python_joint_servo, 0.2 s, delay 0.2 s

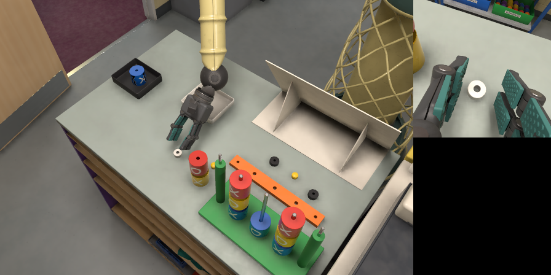R joints 102 47 29 90 11 30 -57, 884 -491 65, 73 -13 -67, -17 -98 0, 44. Torso joints 819. Camera 1402 -37 1045, -48 -32 -82, -52 85 -3
arm.servo_j([1.776, 0.822, 0.507, 1.567, 0.191, 0.521, -0.992])
arm.gripper.move(0.044)
torso.move(0.819)

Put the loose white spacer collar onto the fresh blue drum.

arm.servo_j([1.777, 0.818, 0.507, 1.565, 0.195, 0.522, -0.992])
